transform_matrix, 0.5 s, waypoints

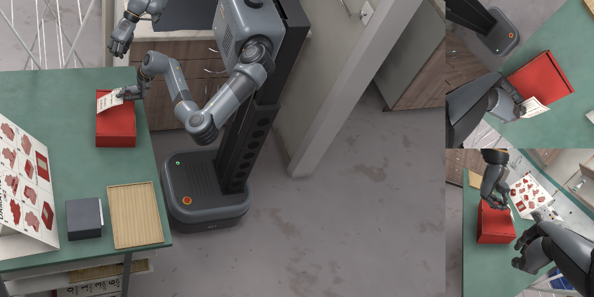R 463 -174 176, 7 7 -100, 70 71 10, 16, tips 17 30 124, 25 63 125, 6 63 125, -14 63 121. L 498 38 154, 86 -11 -50, 51 6 86, 0, tips 16 -38 123, 24 -49 124, 6 -53 123, -13 -47 121. Base. Camera 714 1263 1580, -31 -52 -79, -95 25 20
right matrix: -0.710 0.700 0.070 0.463 0.704 0.707 0.067 -0.174 -0.003 0.097 -0.995 0.176; gripper: 0.016; thumb: 0.017 0.030 0.124; index: 0.025 0.063 0.125; middle: 0.006 0.063 0.125; ring: -0.014 0.063 0.121
left matrix: 0.062 0.510 0.858 0.498 0.992 0.061 -0.107 0.038 -0.107 0.858 -0.502 0.154; gripper: 0.000; thumb: 0.016 -0.038 0.123; index: 0.024 -0.049 0.124; middle: 0.006 -0.053 0.123; ring: -0.013 -0.047 0.121
base: 0.000 0.000 0.000

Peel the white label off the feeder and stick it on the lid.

right matrix: -0.706 0.704 0.072 0.463 0.708 0.703 0.066 -0.173 -0.004 0.098 -0.995 0.177; middle: 0.006 0.064 0.124
left matrix: 0.044 0.510 0.859 0.486 0.987 0.112 -0.117 0.037 -0.156 0.853 -0.498 0.118; thumb: 0.019 -0.048 0.120; index: 0.023 -0.042 0.122; middle: 0.006 -0.049 0.122; ring: -0.012 -0.047 0.121
